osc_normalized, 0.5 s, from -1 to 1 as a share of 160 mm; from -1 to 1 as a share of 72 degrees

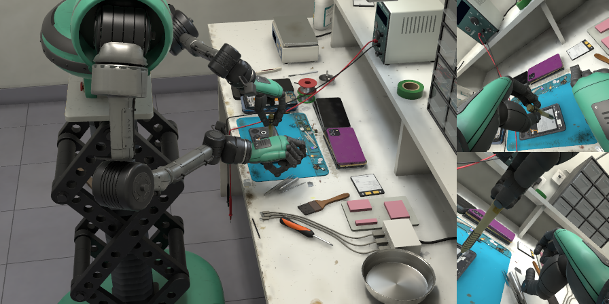R 398 -94 815, 62 1 -79, 79 2 62, 16, tips 17 25 106, 17 68 107, 6 44 74, -10 41 66, -21 39 60. L 352 6 888, 5 4 -100, -96 -27 -6, 5, tips 14 -38 124, 24 -57 125, 6 -58 125, -10 -43 56, -22 -42 51. Base. Camera 75 -1509 1888, 9 81 -58, 99 -12 -1

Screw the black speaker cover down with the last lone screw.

[0.000, 0.000, 0.000, 0.000, 0.000, 0.000, 0.67, 0.000, 0.000, 0.000, 0.000, 0.000, 0.000, 0.000, 0.000, 0.000, 0.000, 0.000, 0.000, 0.000, 0.000, 0.000, 0.000, 0.000, 0.012, 0.000, 0.000, 0.000, 1.00, 0.000, 0.015, 0.002, 0.001, -0.006, 0.005, 0.000, 0.000, 0.000, 0.000, 0.000, 0.000, 0.000, 0.000, 0.000, 0.000, 0.000, 0.000]
